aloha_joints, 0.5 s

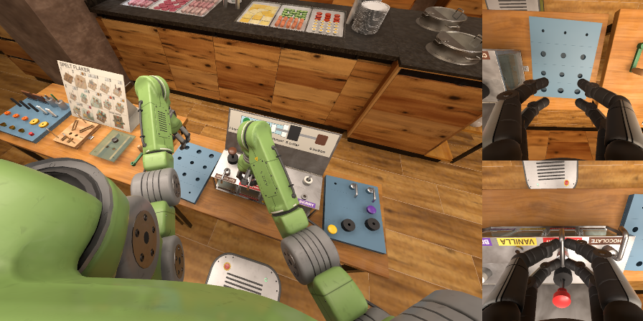R joints -39 -9 73 49 121 146 72, 421 79 203, 0 0 -100, 3 100 0, 3, tips 18 -10 146, 18 9 146, -18 9 146, -18 -10 146. L joints 28 -4 80 35 124 143 3, 486 416 230, 0 0 -100, 4 100 0, 44, tips 18 30 146, 18 -30 147, -18 -30 147, -18 30 147. Torso joints 776. Base. Camera 101 22 829, 52 15 -84, 28 -96 0
[0.492, -0.071, 1.397, 0.607, 2.158, 2.500, 0.055, 0.35, 0.018, 0.030, 0.146, 0.018, -0.030, 0.147, -0.018, -0.030, 0.147, -0.018, 0.030, 0.147, -0.683, -0.160, 1.272, 0.847, 2.112, 2.556, 1.250, 0.02, 0.018, -0.010, 0.146, 0.018, 0.009, 0.146, -0.018, 0.009, 0.146, -0.018, -0.010, 0.146, 0.776, 0.000, 0.000, 0.000]

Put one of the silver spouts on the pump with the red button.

[0.492, -0.071, 1.397, 0.607, 2.158, 2.500, 0.055, 0.35, 0.018, 0.030, 0.146, 0.018, -0.030, 0.147, -0.018, -0.030, 0.147, -0.018, 0.030, 0.146, -0.684, -0.160, 1.226, 0.877, 2.139, 2.521, 1.279, 0.00, 0.018, 0.005, 0.139, 0.018, -0.014, 0.134, -0.018, -0.013, 0.134, -0.018, 0.013, 0.134, 0.776, 0.000, 0.000, 0.000]
